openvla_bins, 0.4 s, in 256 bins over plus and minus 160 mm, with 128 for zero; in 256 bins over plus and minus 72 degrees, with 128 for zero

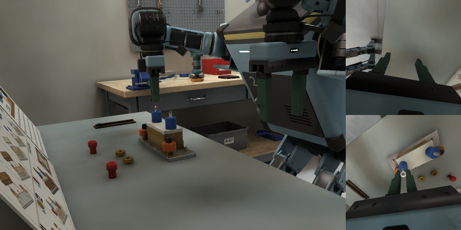R -51 -51 932, 4 98 21, 20 20 -96, 14. L 194 -7 568, 5 98 22, -89 14 -43, 65. Base. Camera 290, -5 -98 -21

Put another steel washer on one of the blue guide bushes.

129 138 130 128 128 128 0 128 128 128 128 128 128 151 128 128 128
